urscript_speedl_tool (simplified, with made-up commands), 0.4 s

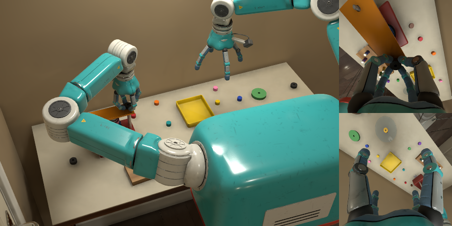R 155 925 1142, 0 100 0, -96 0 -28, 126, tips 0 -73 123, 72 0 123, 0 72 123, -72 0 123. L -141 1058 1086, 1 100 -1, -57 1 82, 19, tips 0 16 123, 16 0 122, 0 -16 122, -17 0 122. Base. Camera 1230, 0 71 70, 100 0 0

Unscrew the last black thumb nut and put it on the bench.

right: speedl(in_tool([0.000, 0.000, 0.000, 0.00, 0.00, 0.00]), a=5)
right: rq_move(0)
right: set_thumb([0.000, 0.000, 0.000])
right: set_index([0.000, 0.000, 0.000])
right: set_middle([0.000, 0.000, 0.000])
right: set_ring([0.000, 0.000, 0.000])
left: speedl(in_tool([0.002, 0.001, 0.000, 0.00, 0.00, -2.19]), a=5)
left: rq_move(246)
left: set_thumb([0.000, 0.000, 0.000])
left: set_index([0.002, 0.000, 0.002])
left: set_middle([0.000, -0.002, 0.000])
left: set_ring([0.000, 0.000, 0.002])
set_base([0.000, 0.000, 0.000])
